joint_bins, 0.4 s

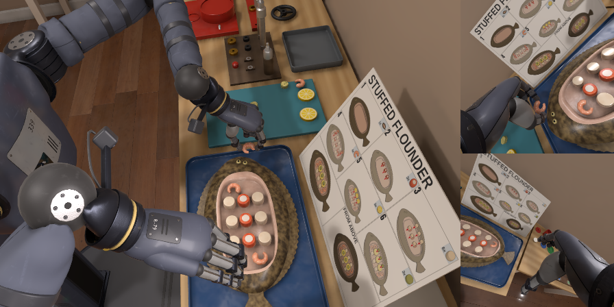R joints 107 65 -70 122 -96 96 -125, 458 -260 310, 0 0 -100, 100 0 0, 96, tips 15 -12 123, 21 106 124, 4 106 125, -13 107 122, -28 104 102. L joints 97 42 -105 118 53 -69 81, 526 116 90, 0 0 -100, -100 10 0, 16, tips 15 -25 124, 15 -67 125, 7 -45 63, -10 -42 56, -22 -41 51. Torso joints 636. Base. Camera 565 -485 824, -9 62 -78, 99 0 -11

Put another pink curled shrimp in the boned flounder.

124 128 131 129 127 129 128 255 128 128 128 128 128 128 128 128 128 128 128 128 128 128 128 123 110 128 112 141 170 65 3 128 128 128 128 128 128 128 128 128 128 128 128 128 128 128 129 128 128 128
